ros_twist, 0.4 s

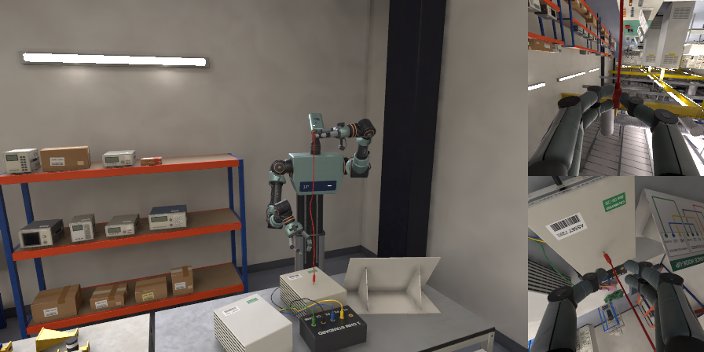R 559 -174 277, 42 40 -82, -16 92 37, 25, tips 0 -22 146, 12 20 147, -12 20 147. L 625 -137 842, 9 -99 -9, 100 9 0, 6, tips 0 13 144, 12 -10 146, -12 -10 146. Base. Camera 1988 -466 939, -98 7 -19, 8 100 -2

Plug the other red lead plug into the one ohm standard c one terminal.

right_twist: {linear: {x: 0.011, y: 0.015, z: -0.048}, angular: {x: -0.02, y: 0.00, z: 0.07}}
right_gripper: {position: 0.025}
right_thumb: {thumb_x: 0.000, thumb_y: 0.000, thumb_z: 0.000}
right_index: {index_x: 0.000, index_y: 0.000, index_z: 0.000}
right_middle: {middle_x: 0.000, middle_y: 0.000, middle_z: 0.000}
left_twist: {linear: {x: 0.000, y: 0.000, z: 0.000}, angular: {x: 0.00, y: 0.00, z: 0.00}}
left_gripper: {position: 0.000}
left_thumb: {thumb_x: 0.000, thumb_y: 0.000, thumb_z: 0.000}
left_index: {index_x: 0.000, index_y: 0.000, index_z: 0.000}
left_middle: {middle_x: 0.000, middle_y: 0.000, middle_z: 0.000}
cmd_vel: {linear: {x: 0.000, y: 0.000}, angular: {z: 0.000}}
